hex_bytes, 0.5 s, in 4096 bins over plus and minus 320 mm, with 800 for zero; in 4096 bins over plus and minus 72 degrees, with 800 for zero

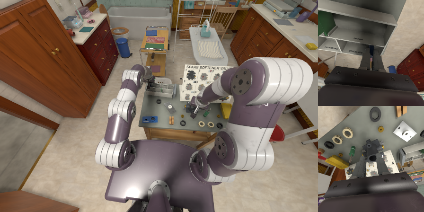R 243 594 366, 13 94 32, -93 0 37, 32. L -76 712 686, 6 94 34, -99 0 17, 11. Base. Camera 774, 0 85 53, 100 0 0

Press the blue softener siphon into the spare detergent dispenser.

800800800800800800A8A7FB7FF7FF7FE7F8800BB6800800800
